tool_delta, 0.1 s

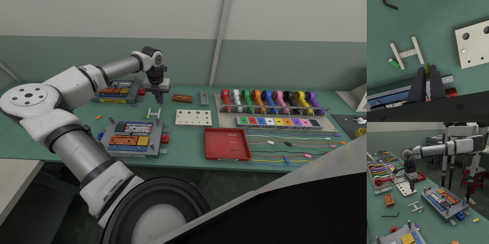R -119 471 505, 0 100 -1, 99 0 -11, 8. Base. Head -22 52. Camera 592, 0 79 62, 100 0 0

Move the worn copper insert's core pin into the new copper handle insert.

R559532501500501502492 B500500500
